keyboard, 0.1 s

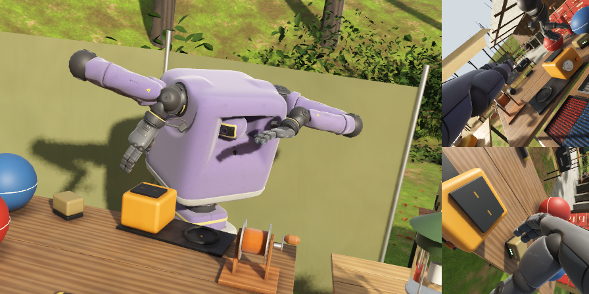R -200 434 1339, -29 87 40, -41 26 -87, 83, tips 17 -11 104, 26 92 107, 7 92 107. L 202 412 1471, -25 89 -38, 49 46 74, 26, tips 51 -88 63, 26 -130 84, 7 -130 84. Camera 617, 3 27 96, 99 -12 0

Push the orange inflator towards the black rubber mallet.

R> d22 r4 w7 i2 q2 l1 L> x1
